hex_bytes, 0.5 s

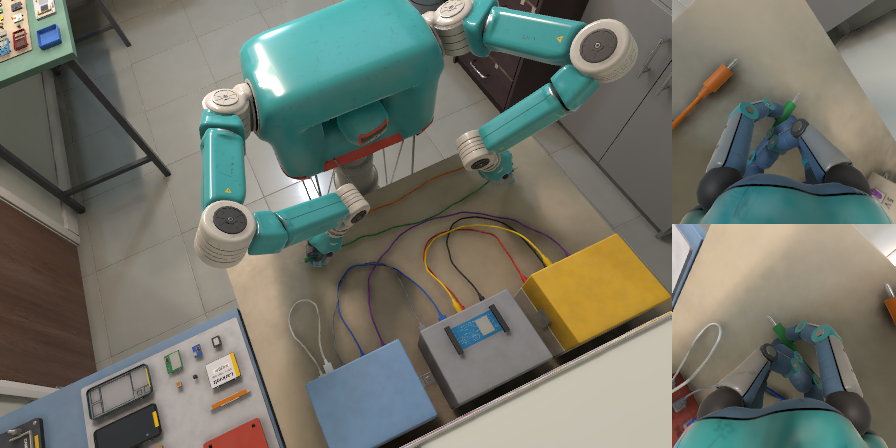R -188 994 411, -52 82 -22, 76 57 32, 0, tips 0 24 80, 12 0 121, 0 -5 97, -7 0 120. L 316 994 625, 53 82 23, 75 -58 33, 0, tips 0 -24 80, 10 0 121, 0 5 97, -9 0 121. Base. Camera 1021, -11 89 45, 99 13 0

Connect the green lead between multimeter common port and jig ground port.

7D580265780076B721FFF8008008008008008008008008008008008007A08956CF8007AD87DFFF800800800800800800800800800800800800800800800
